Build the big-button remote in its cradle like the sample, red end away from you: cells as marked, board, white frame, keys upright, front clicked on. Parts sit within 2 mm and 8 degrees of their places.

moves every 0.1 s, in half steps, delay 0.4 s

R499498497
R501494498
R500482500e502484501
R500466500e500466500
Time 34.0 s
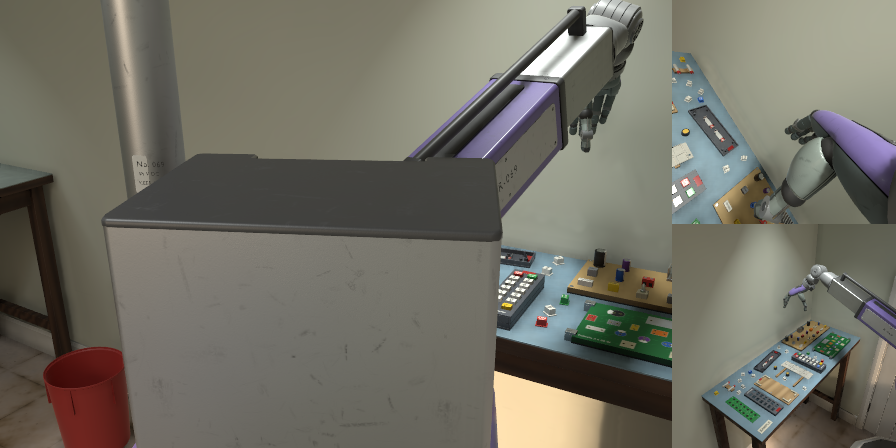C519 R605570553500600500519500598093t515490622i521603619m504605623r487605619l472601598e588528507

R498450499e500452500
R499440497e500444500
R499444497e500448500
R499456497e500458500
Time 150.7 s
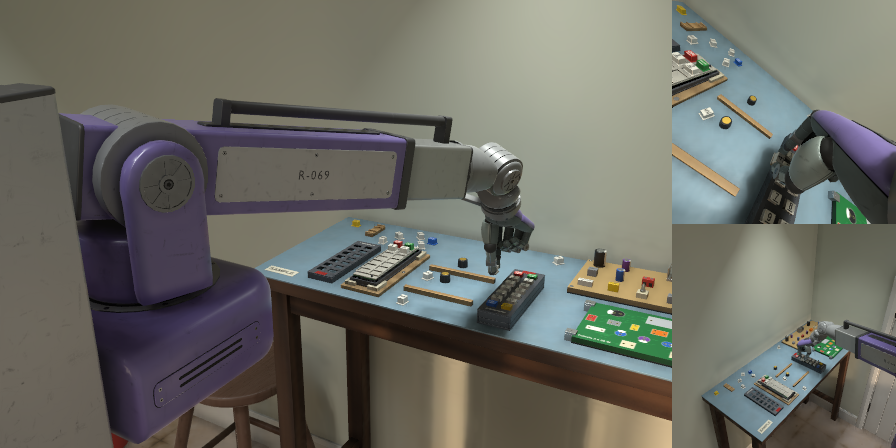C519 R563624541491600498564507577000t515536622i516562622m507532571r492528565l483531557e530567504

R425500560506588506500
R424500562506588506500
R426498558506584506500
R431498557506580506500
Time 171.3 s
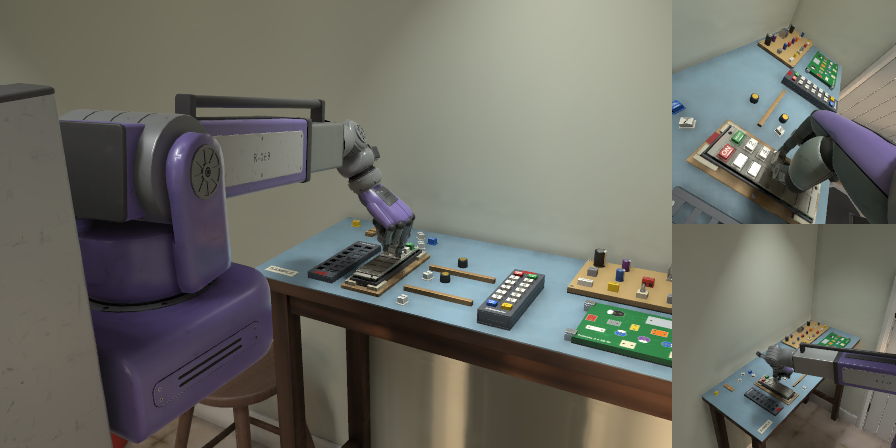C519 R523626567493598520583517446000t515536622i516562622m507533570r492528564l483531556e492569546

R502500492t502509497i501492498
Rt500503499i500497499r500500499
R500498496t500499500i500501500r500500501
Rr499500500
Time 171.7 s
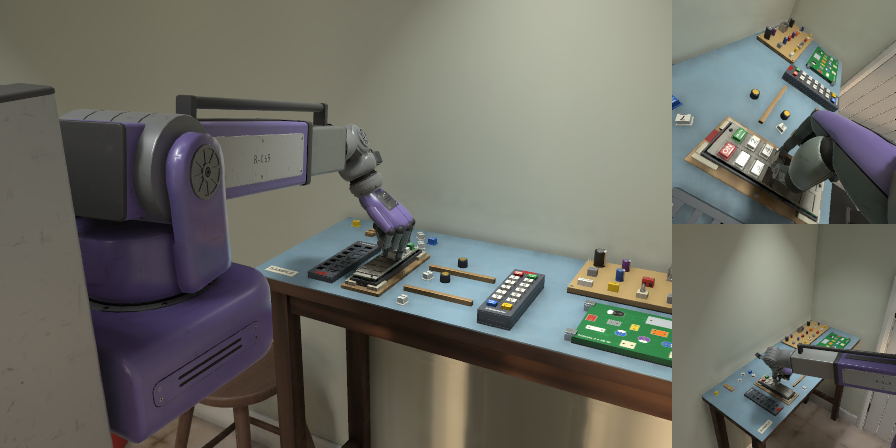C519 R523628567492598519581517445000t515536622i516562622m507533570r492528564l483531556e492570547

Rt500499500r500500499
R501498498t500499500i500501500r500500499
Rt500497500i500503500
hold
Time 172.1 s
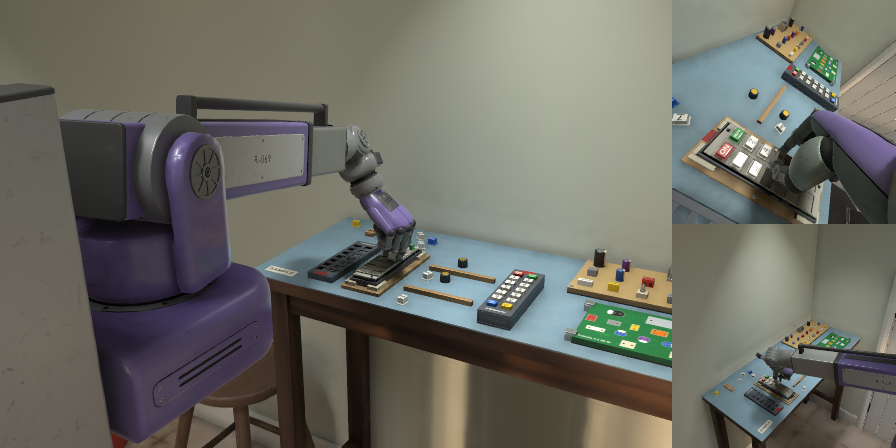C519 R523628567492598519581517445000t515534622i516564622m507533570r492528565l483531557e492570546

Rt500497500m500500503r500500503l500500502
Rt500495500i499503501m500500506r500500505l500500504
Rm500500509r499502509l500500509
Ri499501500m499502510l500501510
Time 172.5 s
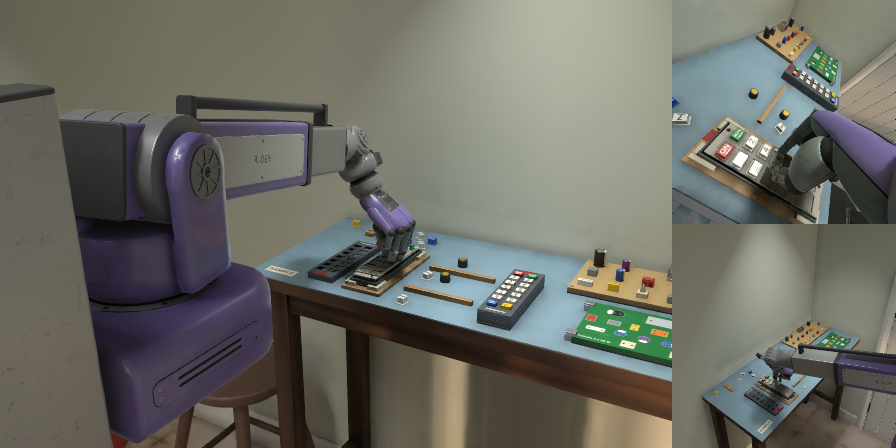C519 R523628567492598519581517445002t515532622i516566622m507533570r492528565l483531557e493570546

Ri500499500m499502506r499501505
Ri500499500m500501505r500501503l499501504
Rm500501503r500501503
Rm500501503l500501502
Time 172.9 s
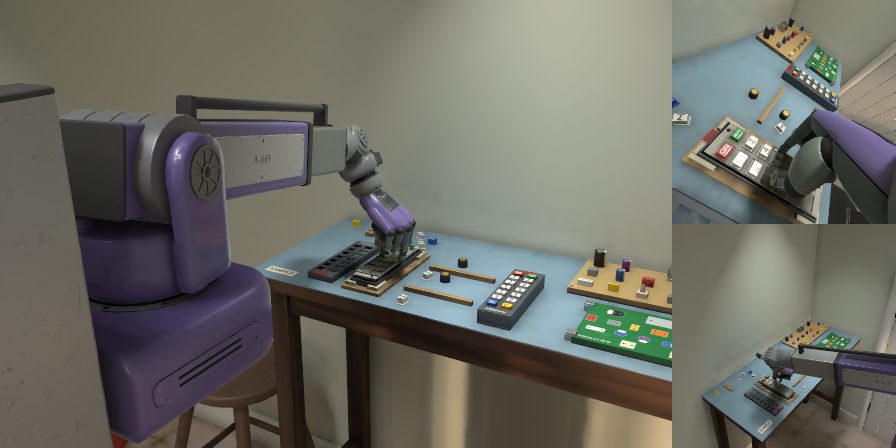C519 R523628567492598519581517445008t515527622i515569623m507533579r492530573l483531565e493570546

R501494498t500502500i500498500m500502503l500501503
R501486498t501507498i501493499m500501501r500500499l501500501
R502478497500496500500t500501500i500498500m500501501r499500500l500500502
R506476494498488499500t500500501r499500500
R514478492497472498500t499498501r500500501l500500501
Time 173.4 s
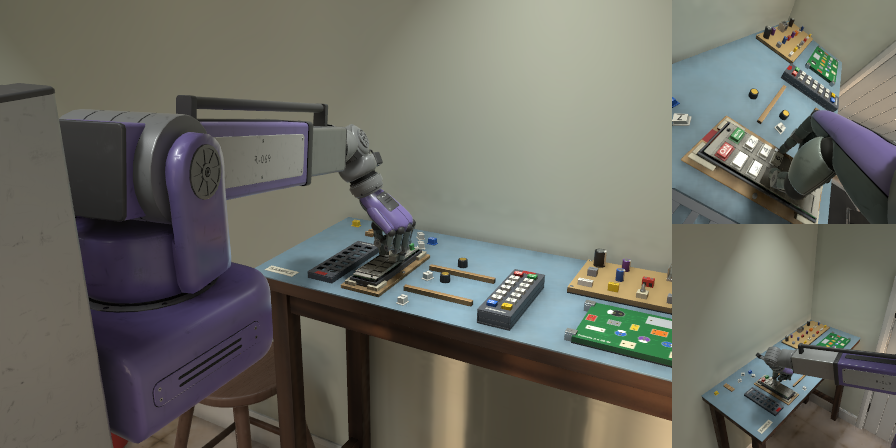C519 R523628567492598519581517445009t515527622i515568623m506535585r491531578l482532569e493570547

R522486490493452496500r501500500
R530494488491434495500
R534498485491424492500r500500499
R536498482493420489500
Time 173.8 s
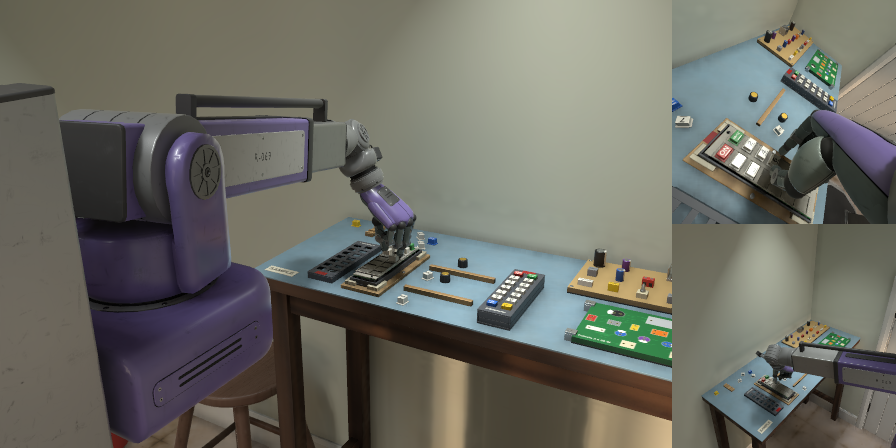C519 R523625566492598518583517447005t515530622i516565623m507536586r491531578l482532570e493567546

R536498482495418488500
R536498482495418488500
R535498481498420487500
R531500483500430488500
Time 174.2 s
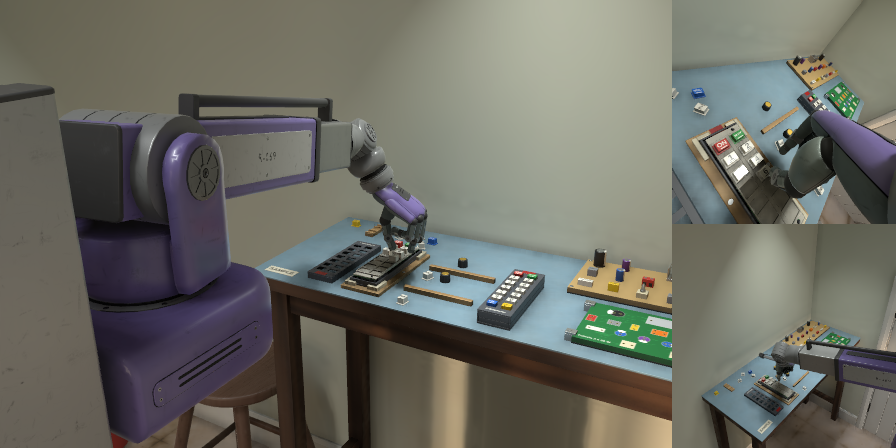C519 R529624564490599507599511490006t515529622i515565623m506536586r491531578l482532570e496567535

R525504485502442489500
R518516490501462494500
R509532493500480496500
R502538497501492498500
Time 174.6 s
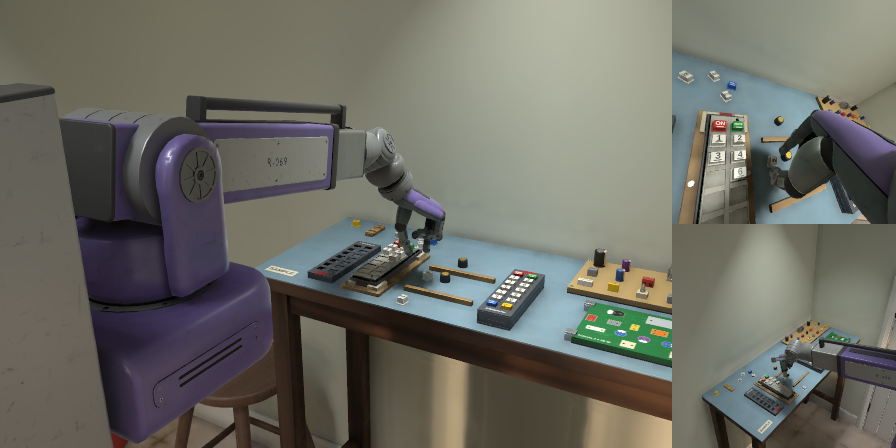C519 R536624560496600500590504543006t515529622i515565623m506536586r491531578l482532570e503568523

R501530498
R501518498
hold
hold
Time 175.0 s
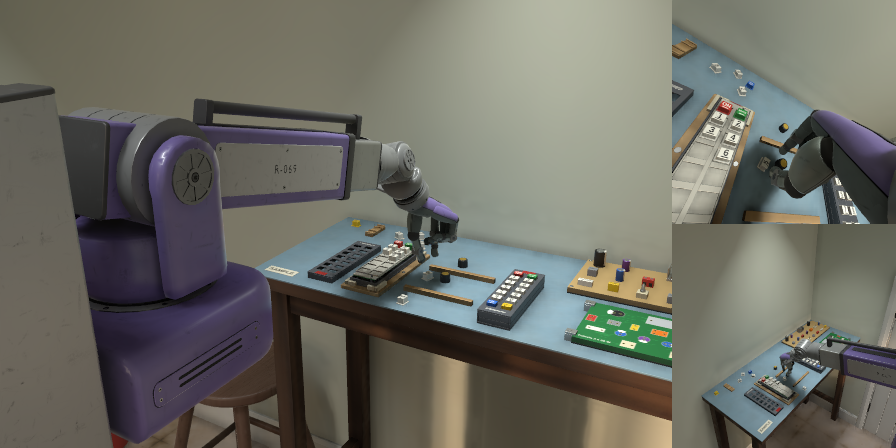C519 R539628559500600500578500563006t515529622i515565623m506536586r491531578l482532570e506573518

hold
hold
hold
R500502500
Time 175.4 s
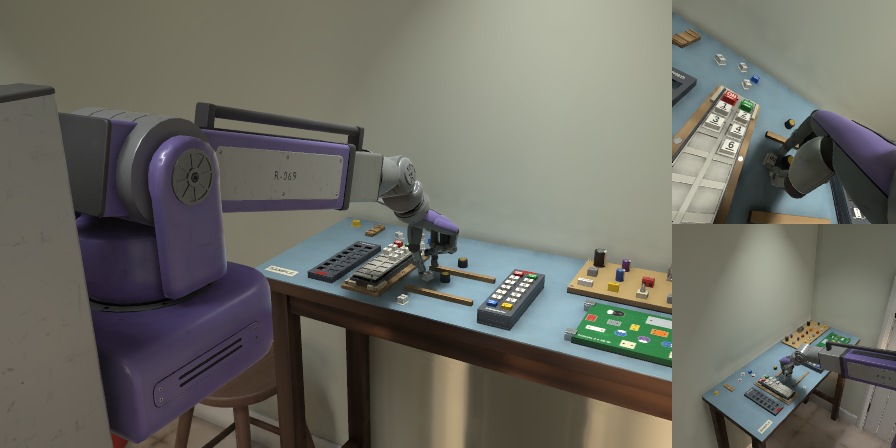C519 R539632559500600500578500563006t515529622i515565623m506536586r491531578l482532570e507575518

R500506500500502500500
R499514502500504500500
R498518503500504500500
R498518503500504500500
R499512502t500502500i500498500
R499506502500502500500t500506500i500495499
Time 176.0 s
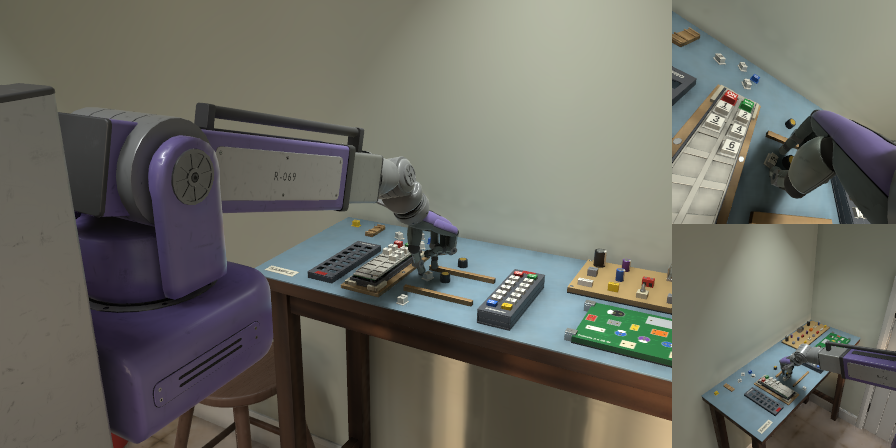C519 R539633559500600500578500562006t515529622i515565623m506536586r491531578l482532570e506575519

R500502500
Rt500505500i500496500
Rt501502499i500503500
Rt501506498i500498500m500499499r500499498l501500499
